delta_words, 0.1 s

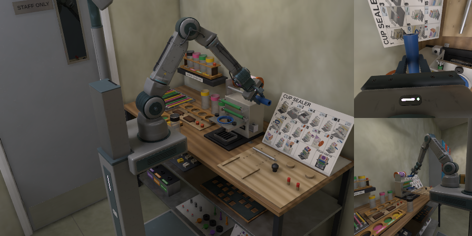R 390 748 1617, 52 77 38, -63 64 -44, 31. Base. Camera 1785, -3 46 89, 100 7 0

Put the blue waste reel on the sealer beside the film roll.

R left 3 away 4 close 11 B500500500
